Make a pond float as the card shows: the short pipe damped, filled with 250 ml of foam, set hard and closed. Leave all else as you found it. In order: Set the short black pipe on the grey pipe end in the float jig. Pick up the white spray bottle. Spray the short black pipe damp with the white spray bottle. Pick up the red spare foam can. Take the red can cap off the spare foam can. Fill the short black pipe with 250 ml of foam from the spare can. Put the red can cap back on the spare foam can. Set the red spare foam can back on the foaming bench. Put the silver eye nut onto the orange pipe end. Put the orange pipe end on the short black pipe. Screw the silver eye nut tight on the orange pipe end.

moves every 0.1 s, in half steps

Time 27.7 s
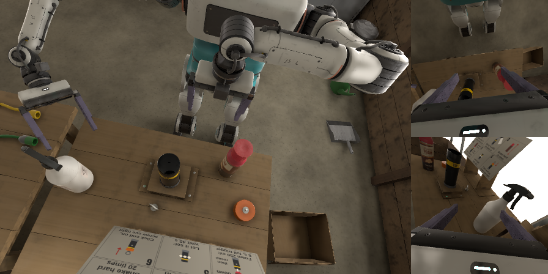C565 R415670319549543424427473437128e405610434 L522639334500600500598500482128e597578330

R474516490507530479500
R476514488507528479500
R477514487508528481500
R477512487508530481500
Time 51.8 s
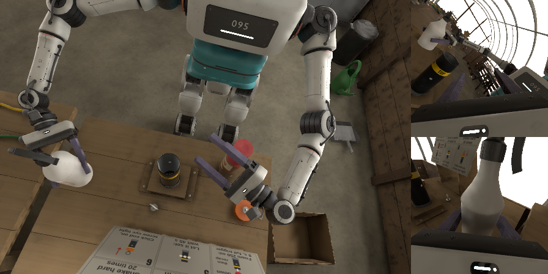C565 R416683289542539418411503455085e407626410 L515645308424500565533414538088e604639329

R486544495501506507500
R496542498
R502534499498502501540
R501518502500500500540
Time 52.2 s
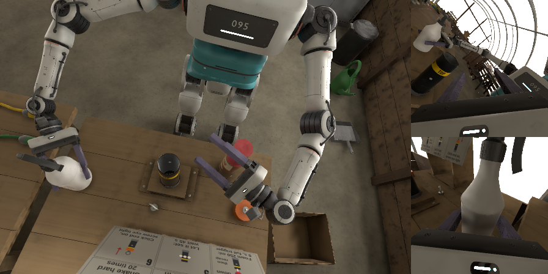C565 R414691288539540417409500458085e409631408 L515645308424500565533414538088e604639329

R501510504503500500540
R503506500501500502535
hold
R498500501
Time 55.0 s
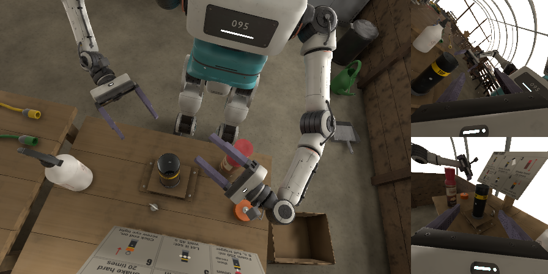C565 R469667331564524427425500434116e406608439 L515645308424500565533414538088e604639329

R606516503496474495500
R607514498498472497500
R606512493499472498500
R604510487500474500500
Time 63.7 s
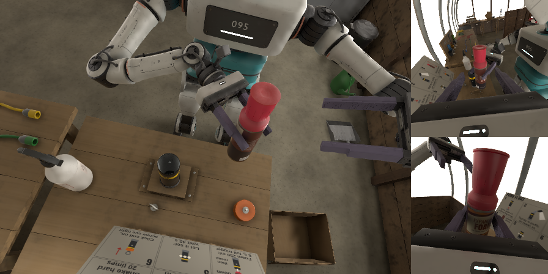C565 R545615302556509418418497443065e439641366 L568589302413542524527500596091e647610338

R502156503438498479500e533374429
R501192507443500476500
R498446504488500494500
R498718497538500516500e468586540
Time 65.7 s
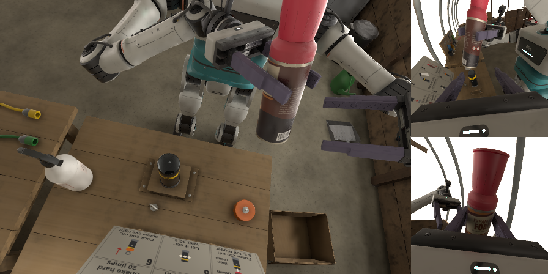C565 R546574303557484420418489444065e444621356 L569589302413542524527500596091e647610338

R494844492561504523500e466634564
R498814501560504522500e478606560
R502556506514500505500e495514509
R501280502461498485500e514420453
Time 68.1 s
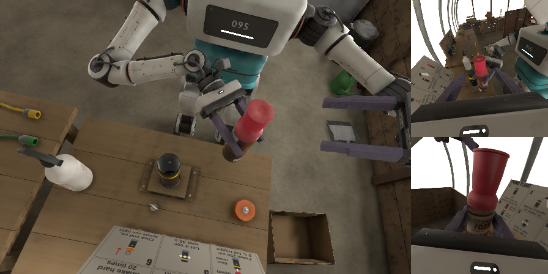C565 R545625302556517419418498443065e439644368 L568589302413542524527500596091e647610338

R500208497444496480500e515410445
R502148503433498476500e534386433
R499194506442500474500e544396446
R499446506488500494500e507488492
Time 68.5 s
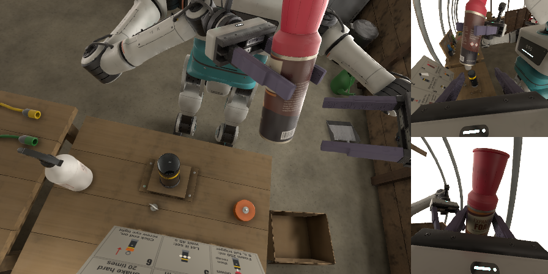C565 R545560303556474421417488445065e445621355 L569589302413542524527500596091e647610338

R499718498538500516500e468584540
R495846494561502523500e463630567
R497816500560504522500e477604561
R501558504514500505500e496514511
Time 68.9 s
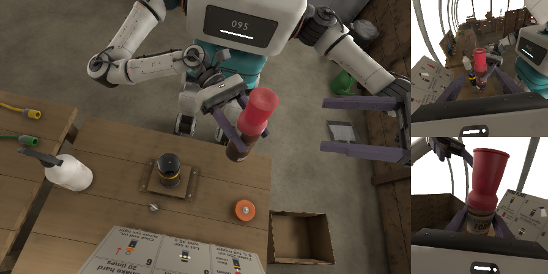C565 R545622302556514418418498443065e439642366 L568589302413542524527500596091e647610338

R502282503462496487500e513424455
R504156505438498479500e532372427
R499192506444500477500e541390442
R498444504488500494500
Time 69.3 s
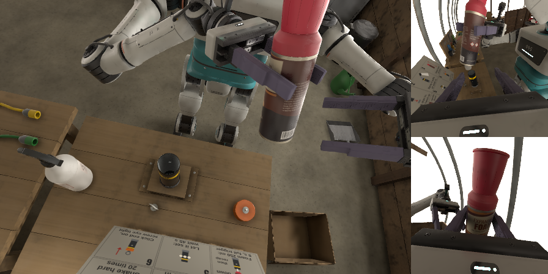C565 R545560303557475422418488445065e445621355 L569589302413542524527500596091e647610338

R498718497537502515500
R494846492561504523500e465632565
R497812500560502522500e478606563
R502556506514500505500e497514510
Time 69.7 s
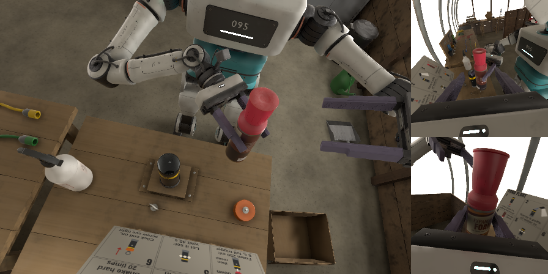C565 R545622302556514418418498443065e439642367 L568589302413542524527500596091e647610338

R502282503462498487500e513420452
R504156505438498479500e532372427
R499194506442500477500e541392445
R498446504488500494500e502488493
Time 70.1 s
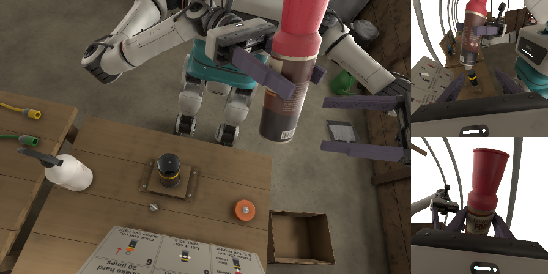C565 R545560303556474421417488445065e445621355 L569589302413542524527500596091e647610338

R498718497538500516500e471588541
R494844492561502523500
R497814500560504522500
R502556506514500505500e497516510
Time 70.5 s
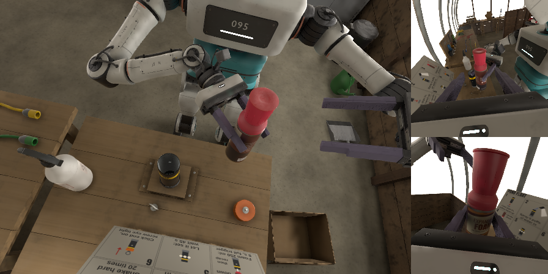C565 R545622302556514418418498443065e439642366 L568589302413542524527500596091e647610338

R502282503462498487500e514424453
R501158504438498479500e533374429
R499192506442500477500e543394444
R500446503488500494500e507488492
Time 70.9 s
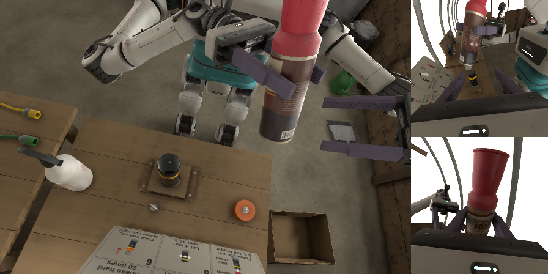C565 R545560303556474422417487445065e445621355 L569589302413542524527500596091e647610338

R498718497538500516500e469586542
R494844495563502522500
R497814502562504521500
R502556503512500506500e497514510
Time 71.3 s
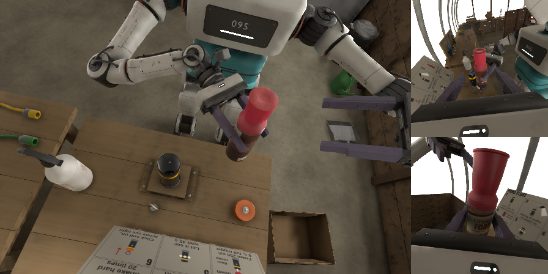C565 R545622302556514418418498443065e439642366 L568589302413542524527500596091e647610338

R503282500460498488500e514428453
R501156504438498479500e535374427
R501192507442500477500
R498446504488500494500
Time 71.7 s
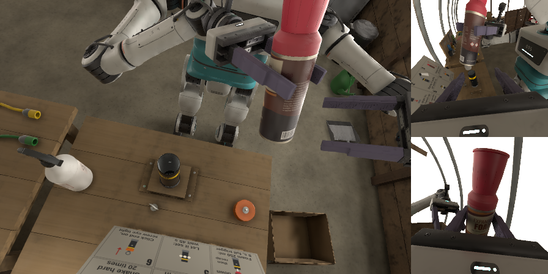C565 R545560303556474422417487445065e445621355 L569589302413542524527500596091e647610338

R498718497539500515500e471590541
R495844494563502522500
R497840500564504524500
R501710507541504517500
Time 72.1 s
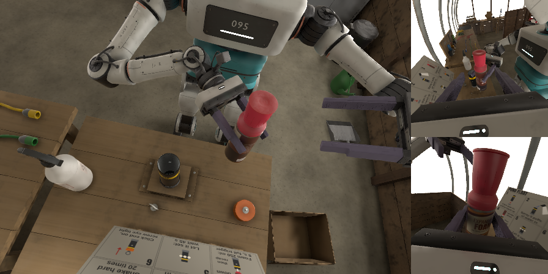C565 R545628302555518419417499444065e439642367 L568589302413542524527500596091e647610338

R501570507516500508500
hold
hold
R500346497471498489500e508462471
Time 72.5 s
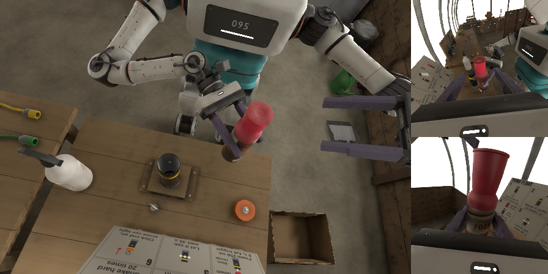C565 R545627302556519419418498443065e439644368 L568589302413542524527500596091e647610338

R500192497442496477500e520412441
R502140506432498474500e533378429
R499194506440502475500e541396445
R500446503488500494500e507488492
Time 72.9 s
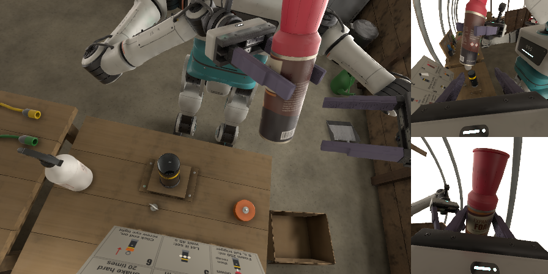C565 R545560303556474421417488445065e445621355 L569589302413542524527500596091e647610338

R499718498538500516500e471586541
R494844492563504522500e462632565
R497812500560504522500e477602561
R502558506512500506500e496514511
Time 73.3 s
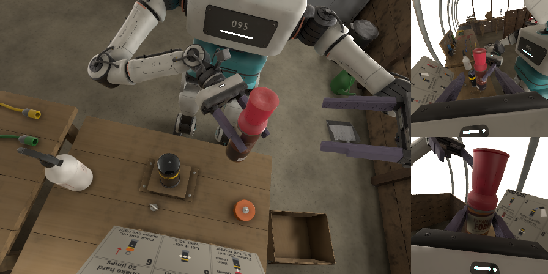C565 R545622302556514418417497444065e439642366 L568589302413542524527500596091e647610338

R502282503462496487500e513422455
R502156503440496478500e530372428
R499194506443500479500e541392442
R498448504488502494500
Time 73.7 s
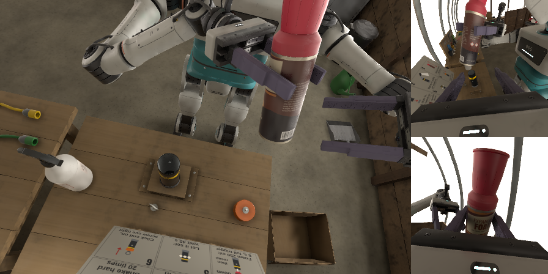C565 R545560303556474422418487445065e445621355 L569589302413542524527500596091e647610338

R499718498537502515500
R495844494561502523500e462630568
R496812501561502523500e476604564
R501556504514500505500
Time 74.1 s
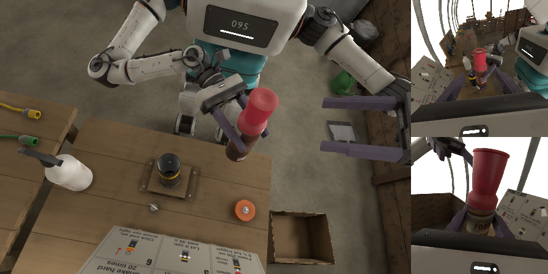C565 R545622302556514418418498443065e439643367 L568589302413542524527500596091e647610338

R503280500461498485500
R504156505440498478500e535374425
R501192507443500479500
R498446504488500494500
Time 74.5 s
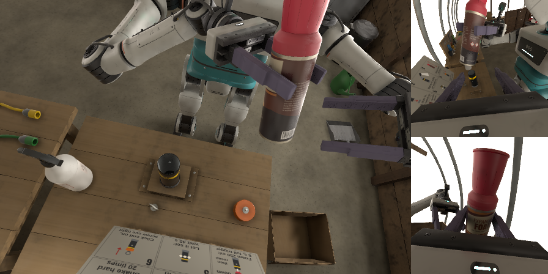C565 R545560303556474421417487445065e445621355 L569589302413542524527500596091e647610338

R498720497537500515500e468590543
R494846492561502523500e466636567
R497814500561504523500e477604561
R502556506514500505500e495510509
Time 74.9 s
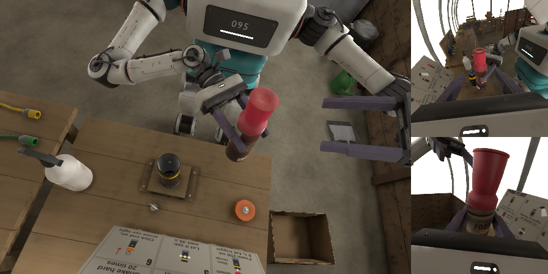C565 R545622302556514418418498443065e439643367 L568589302413542524527500596091e647610338

R502280503461498485500e516424452
R502156503438498479500e536374426
R499194506443500479500e540390444
R498446504488500494500e507486492
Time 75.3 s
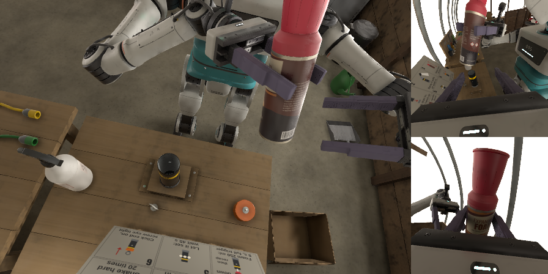C565 R545560303556474422418487445065e445621355 L569589302413542524527500596091e647610338

R498718497537500515500e469588542
R495846494561502523500e462630568
R496814501561504523500e475602562
R501554504514500505500
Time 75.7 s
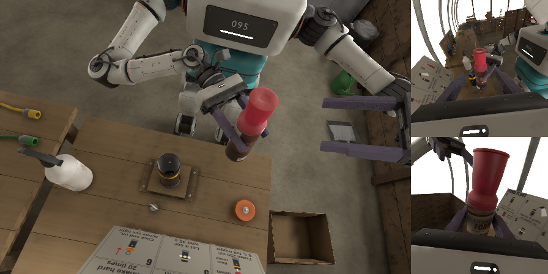C565 R545622302556514418418498443065e439643367 L568589302413542524527500596091e647610338

R503280500461498485500
R504156505438498479500e534374426
R501192507443500479500e546396442
R498446504488500494500e507488492
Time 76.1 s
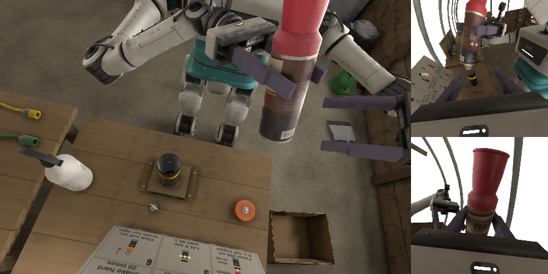C565 R545559303556474422418487445065e446622355 L569589302413542524527500596091e647610338

R498720497537500515500e468586543
R495846494563502522500e462632568
R497838500567504524500e476608567
R501708507543504517500
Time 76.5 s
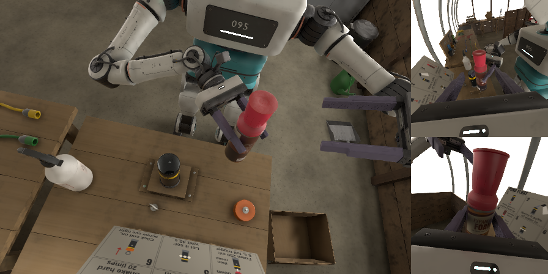C565 R545627302555518419418499443065e439643367 L568589302413542524527500596091e647610338

R499570506
hold
hold
R500344497470498491500
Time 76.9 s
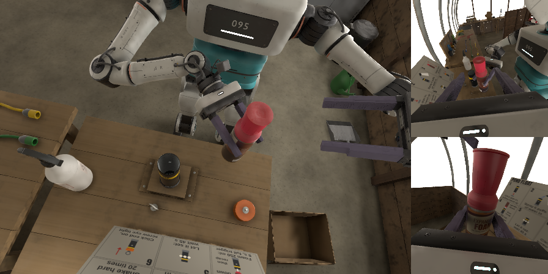C565 R545627302555519419417499444065e439645368 L568589302413542524527500596091e647610338

R502192496440496478500e516404439
R505140506433496476500e533380429
R501194507442500477500e543398444
R498446504488500494500e507488492
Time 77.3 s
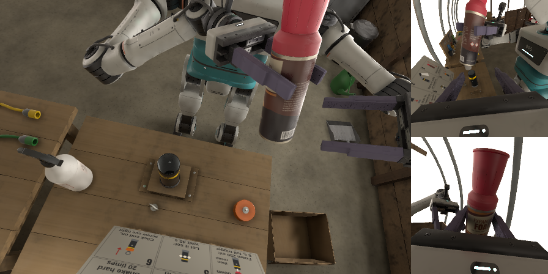C565 R545560303556474421417487445065e446621355 L569589302413542524527500596091e647610338

R498718497537500515500e468588543
R495846494563502522500e462632568
R498814501563504522500e477602561
R502556506512500506500e495512509
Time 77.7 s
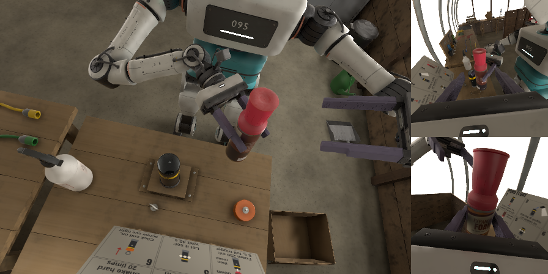C565 R545622302556514418418498443065e440643367 L568589302413542524527500596091e647610338

R501280502459498486500e512422453
R502156503440498478500e531374425
R501192507444500477500e543390441
R499446506488500494500e507488492
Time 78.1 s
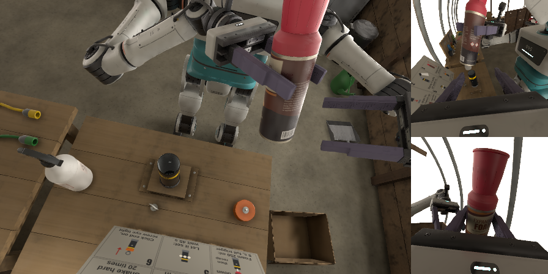C565 R545560303556474421417488445065e446621355 L569589302413542524527500596091e647610338

R498718497537500515500e468588543
R494846492561502523500e460632569
R497814500561504523500e475604562
R502556506512500506500
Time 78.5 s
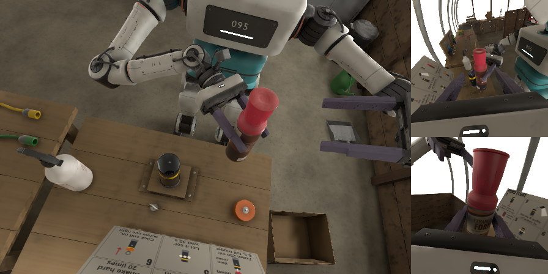C565 R545622302556514418418498443065e440643367 L568589302413542524527500596091e647610338

R502280503459498486500
R502156503440498478500e535372425
R499192506444500477500e546390442
R498446504488500494500e507488492
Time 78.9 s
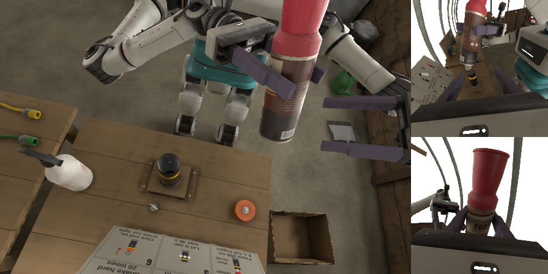C565 R545559303556474421417488445065e446621355 L569589302413542524527500596091e647610338

R498718497537500515500e468590543
R495846494561502523500e464632568
R498814501561504523500e474598561
R502556506512500506500e495512509
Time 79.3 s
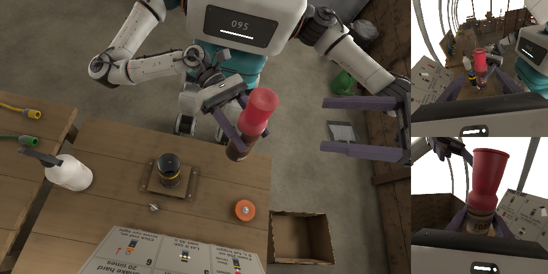C565 R545622302556514418418498443065e440643367 L568589302413542524527500596091e647610338

R501280502459498486500e514424453
R502156503440498478500e534374426
R499192506444500477500e543390441
R498446504488500494500e507488492
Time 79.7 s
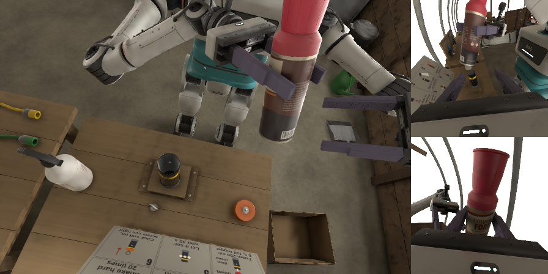C565 R545560303556474421417488445065e446622355 L569589302413542524527500596091e647610338

R498718497537500515500e468588543
R495844494561502523500e462630568
R497814500561502523500e475600562
R501556504514500505500
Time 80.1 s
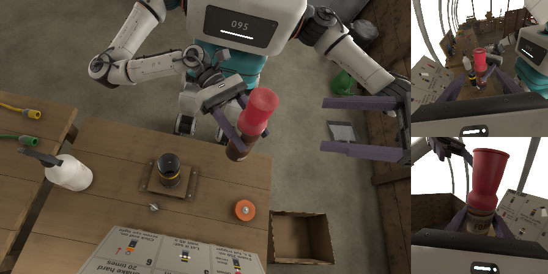C565 R545622302556514419418498443065e440643367 L568589302413542524527500596091e647610338

R501280502461498485500
R504156505438498479500e538374425
R501194507443500479500
R498448504488500494500
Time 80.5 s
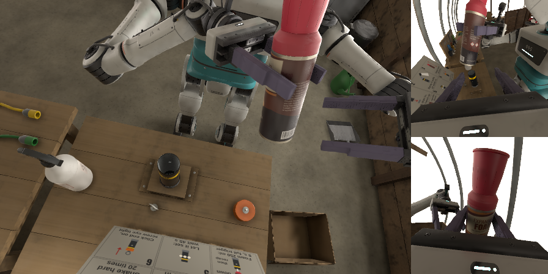C565 R545560303556474422418487445065e446622355 L569589302413542524527500596091e647610338

R498720497537500515500e470590543
R494846492563504522500e466636567
R497838500567504524500e477610568
R502708509543502517500e488556540
